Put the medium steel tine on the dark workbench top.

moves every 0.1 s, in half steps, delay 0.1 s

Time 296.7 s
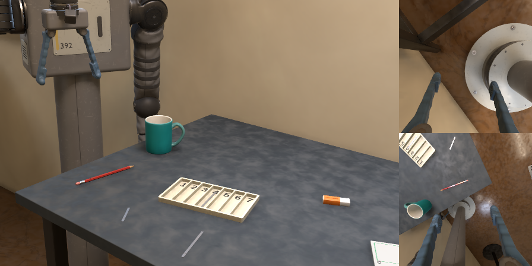C520 R421569539500600500415500447124e344524514 L463774657506599489401504484124e453628681

hold
R510502497500502500500
R527504492497508499500
R553510485493514499500
R578516480489520497500
R599522473486526496500
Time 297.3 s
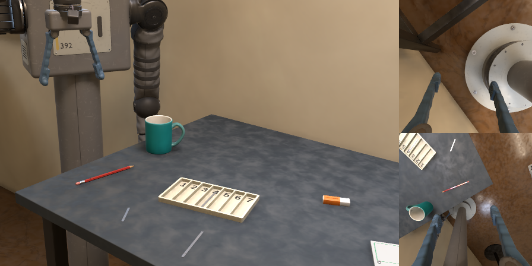C520 R426570538500600498413499451124e350524513 L463774657506599489401504483124e453628681

R617528468484532495460
R627534465482536496460
R633538464481538494460e620514519
R631542465481540494460e621520525
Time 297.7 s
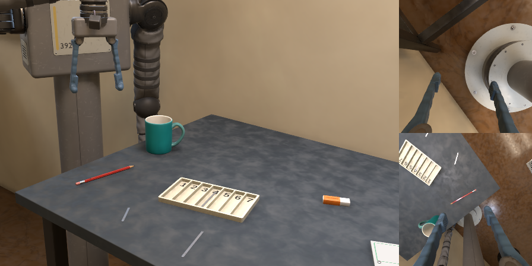C520 R446575532500599489405497470070e367524515 L463774657506599489401504483124e453628681

R630546463480542493500e619526530
R627552465478542494500e619526538
R624556464477544492500
R619564467476544493500e613524552
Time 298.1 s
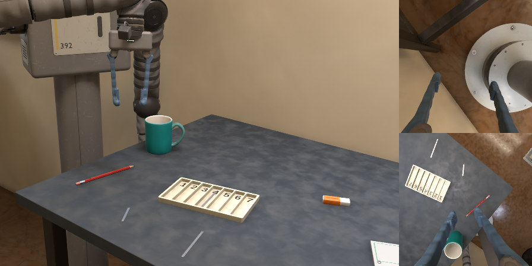C520 R464582526499598480401497490045e387528520 L463774657506599489401504483124e453628681

R611570469476544493500e609520557
R599578473476544493500e603518562
R589586474477544492500e596530564
R572590477477542492500e584538561
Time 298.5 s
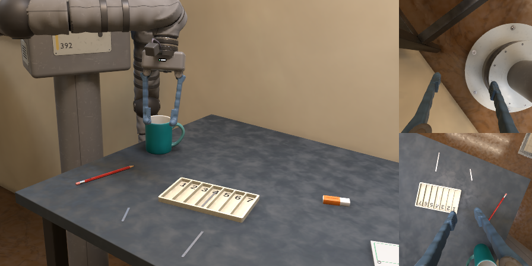C520 R483595521494594467402500518045e405531530 L463774657506599489401504483124e453628681

R554590482480538493500e570540557
R536582487483534493500
R523572492485528494500
R513556495488520495500
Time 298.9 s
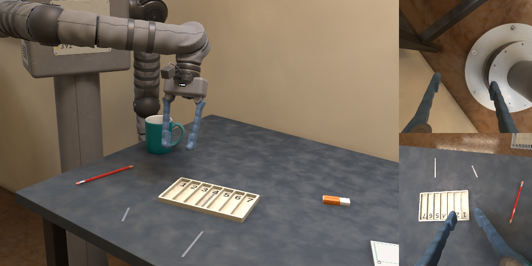C520 R490607519489591461407504536045e415537539 L463774657506599489401504483124e453628681

R508542498491514496500
R502526499
R500514500
hold
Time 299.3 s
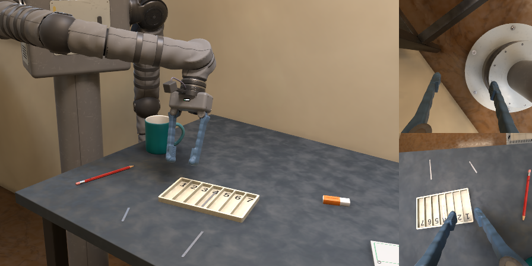C520 R491614518488590458410508543045e417541541 L463774657506599489401504483124e453628681

hold
R500502500
R499514498
R499530494
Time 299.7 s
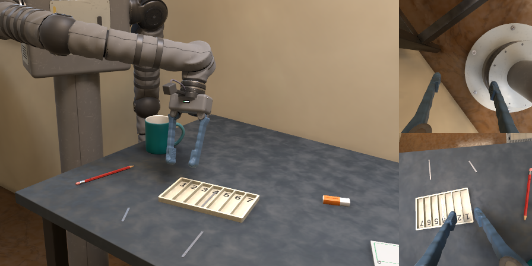C520 R491615518488590457410508543045e417541541 L463774657506599489401504483124e453628681

R498546492500502500500
R498554492
R498552496
R499546498e504520507
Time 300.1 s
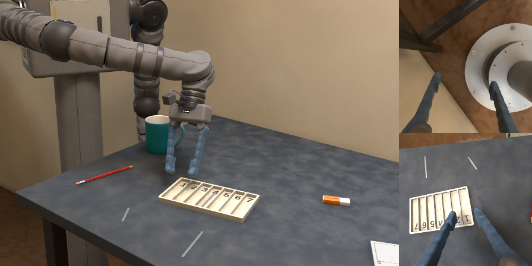C520 R491622517487590458410508544045e418546541 L463774657506599489401504483124e453628681

R500536500
R500526500
hold
hold
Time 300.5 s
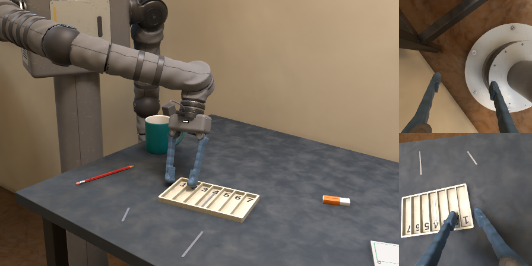C520 R491627517487590457410508544045e418548542 L463774657506599489401504483124e453628681

hold
R500504500500500500476
hold
hold
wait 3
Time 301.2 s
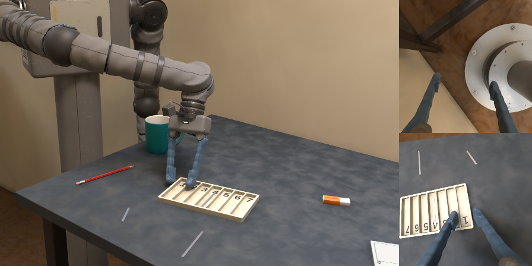C520 R491627517487590457410508544033e418548543 L463774657506599489401504483124e453628681

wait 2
R500492500505500497500
R499482498511500494500
R497468499519500489500
R496458500527500487500
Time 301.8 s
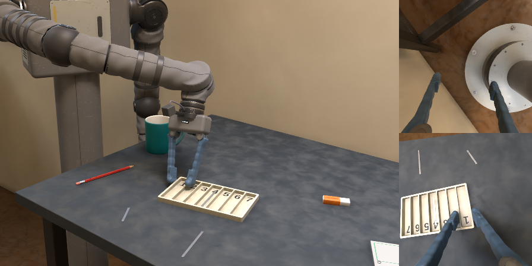C520 R491625517489592462410508544033e416547540 L463774657506599489401504483124e453628681

R492452502534502483500
R489450508538506482500
R482454517541508480500
R478460521542510477500
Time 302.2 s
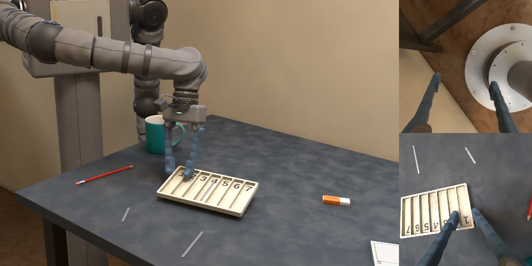C520 R489618518498598481412507547033e407544532 L463774657506599489401504483124e453628681

R473464526542510477500
R471468527542510477500
R469470526542510477500
R468472524542510477500
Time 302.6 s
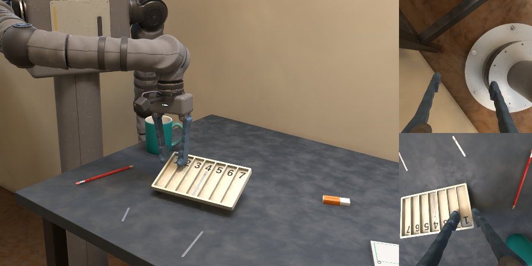C520 R485612522510599503416507553033e395547524 L463774657506599489401504483124e453628681

R465474524541510475500
R465474524541510475500
R462476523541512475500e411564478
R461478521540512473500
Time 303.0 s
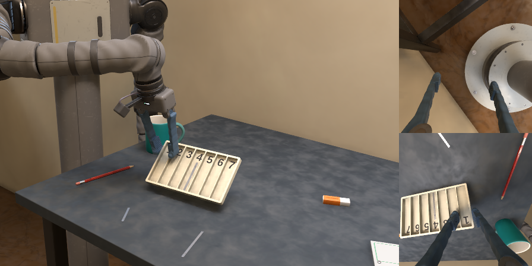C520 R480609526523595522419506559033e380555519 L463774657506599489401504483124e453628681

R460482519540512473500
R458484519539510472500
R458486519539510472500
R456490520539510472500
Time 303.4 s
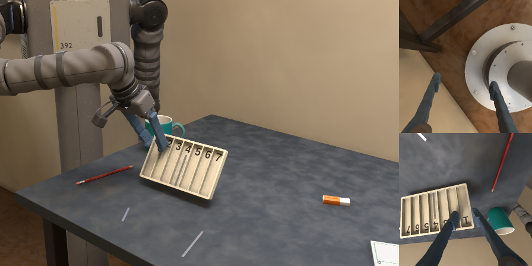C520 R474606529538584540424504565033e366567518 L463774657506599489401504483124e453628681

R457494517539510472500
R458500511538508470500
R461506503538508470500
R463510495538506470500
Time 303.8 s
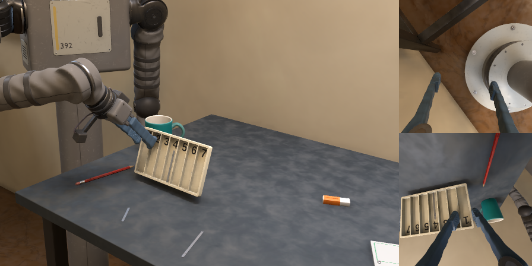C520 R467605532553566553428502569033e352579521 L463774657506599489401504483124e453628681

R468512488536504469500
R473510480534502470500
R477508478532502471500
R480504477531502474500
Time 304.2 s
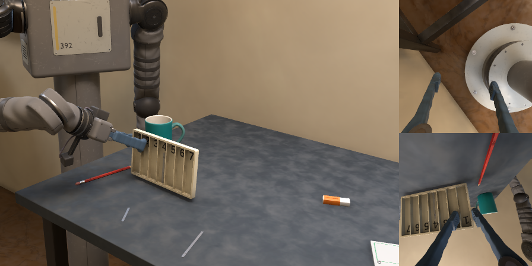C520 R462607530563545563429500571033e346588527 L463774657506599489401504483124e453628681

R485502481527500478500
R490502485522500481500
R496502493516500484500
R502504504512500489500
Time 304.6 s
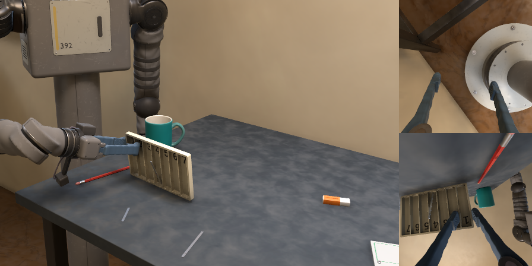C520 R459607527568527568429499571033e346592529 L463774657506599489401504483124e453628681

R509502513508500493500
R516500521
R517500523
R515500519
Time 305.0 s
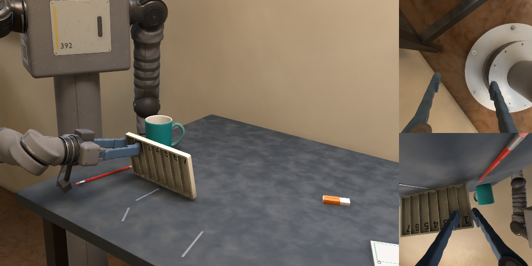C520 R461608529569521569429498571033e347594531 L463774657506599489401504483124e453628681

R511498512
R506498506
hold
hold
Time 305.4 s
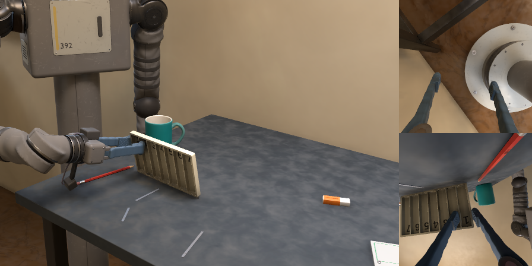C520 R462608531569521569429498571033e347595531 L463774657506599489401504483124e453628681

R500500500
hold
R501498502498500501500
R506496506491500505500
R510492510483500511500
R516486512476500518500
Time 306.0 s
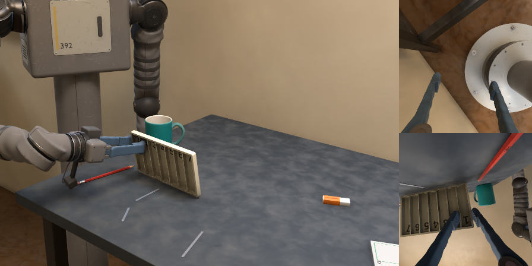C520 R463607532568527568429499571033e347594531 L463774657506599489401504483124e453628681

R524484510468498524500
R528480505463496529500
R534484500460494531500
R536490491460492531500e563426461
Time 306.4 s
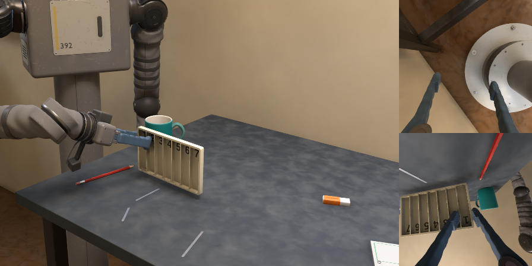C520 R468604533560550562428500569033e351585525 L463774657506599489401504483124e453628681

R539498483457492530500
R540502481457490530500
R539504479457490530500
R539506479457490530500
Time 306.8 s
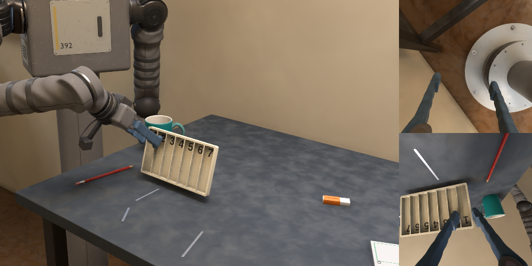C520 R473605530548570553424502565033e363572519 L463774657506599489401504483124e453628681

R539510479456490528500
R536512478455490527500
R536516478455490527500
R535518476455490527500
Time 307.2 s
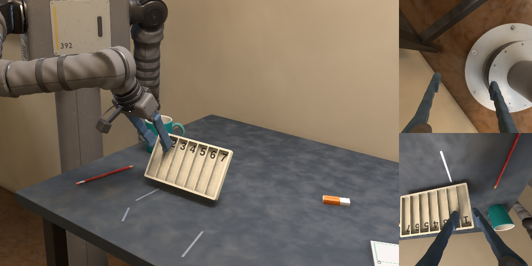C520 R480607527530589534420504560033e377560518 L463774657506599489401504483124e453628681

R532520476455490527500
R529522475454490525500
R529524473453490523500
R529526473453490523500
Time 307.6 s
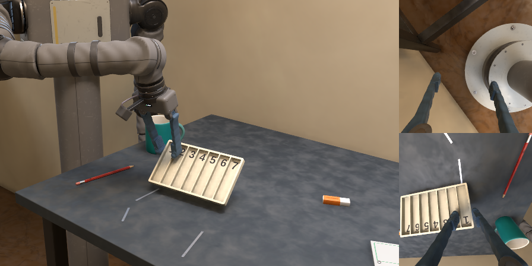C520 R484610523517597516416506555033e390550522 L463774657506599489401504483124e453628681

R526528472453490523500
R524530473453490523500
R522532474452492521500
R520538478451492522500
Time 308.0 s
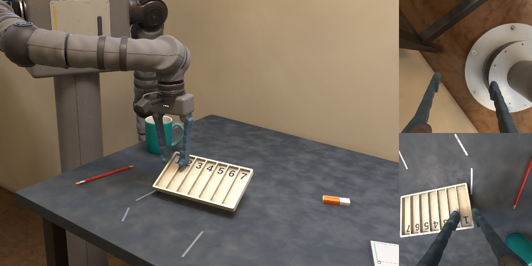C520 R489616518502599489412507548033e403544529 L463774657506599489401504483124e453628681

R516542484452494521500
R511546492456496520500
R509542495463498516500e552520549
R504538500470498512500
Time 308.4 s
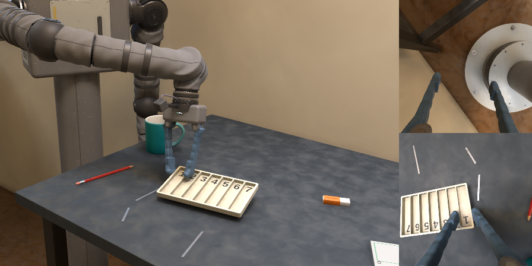C520 R490623516491594466411508544033e414544537 L463774657506599489401504483124e453628681

R503530501478500510500
R501522502485500506500
R501514502490500503500
hold
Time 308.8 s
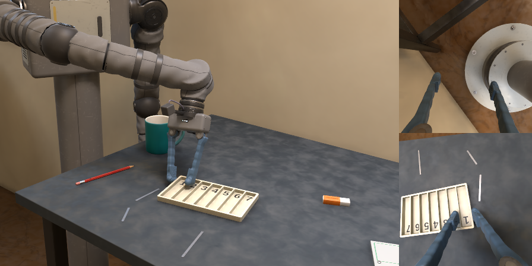C520 R491627517487590459410508544033e418547542 L463774657506599489401504483124e453628681

hold
hold
hold
R500500500498500501512
hold
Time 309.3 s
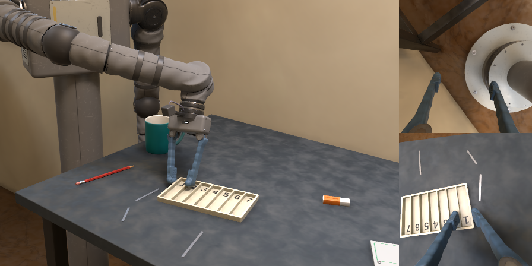C520 R491627517487590458410508543034e418548542 L463774657506599489401504483124e453628681

hold
R500500500500500500500
R500498500
R500490500
R500478500
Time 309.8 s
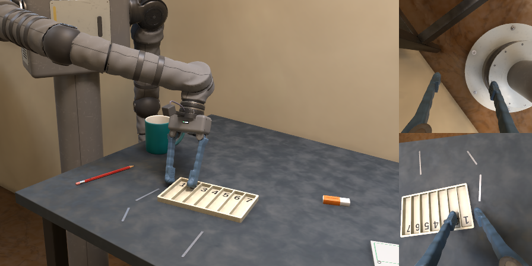C520 R491627517487590457410508543045e418547542 L463774657506599489401504483124e453628681

R500456500
R498434501
R488410507
R475394513
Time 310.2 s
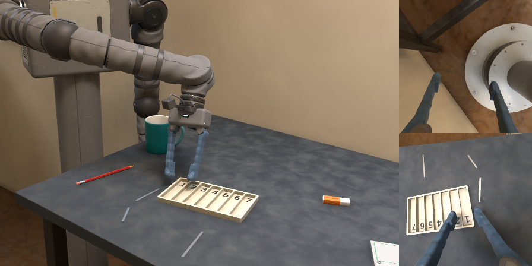C520 R490618517487590457410508543045e417541541 L463774657506599489401504483124e453628681

R456392524
R441402534
R438426536e452440462
R445450533
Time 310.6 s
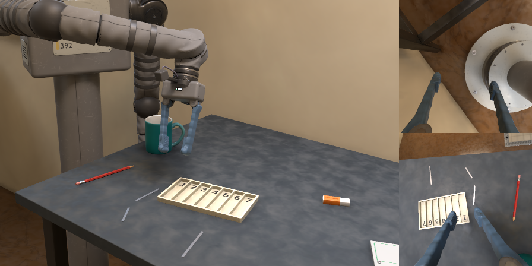C520 R483602522488589457410509543045e410528535 L463774657506599489401504483124e453628681

R463474520
hold
hold
hold
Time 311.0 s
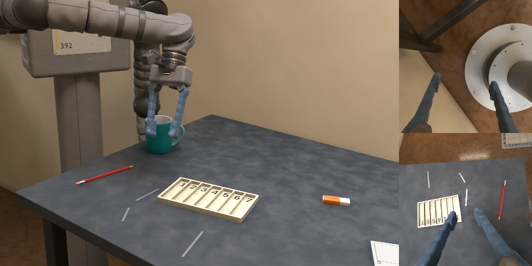C520 R478598524488590457410508543045e407525532 L463774657506599489401504483124e453628681

R500500500
hold
hold
hold
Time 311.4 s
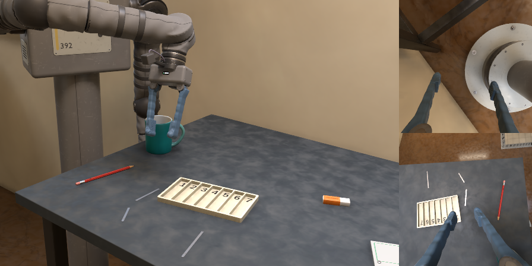C520 R478598524487590457410508543045e407525532 L463774657506599489401504483124e453628681

hold
hold
hold
hold
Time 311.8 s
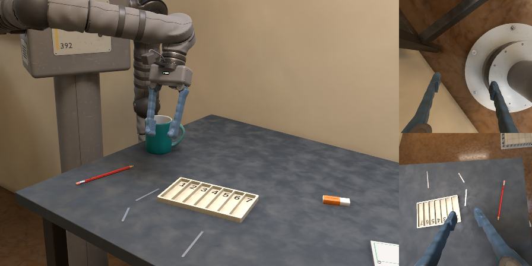C520 R478598524487590457410508543045e407525532 L463774657506599489401504483124e453628681

done
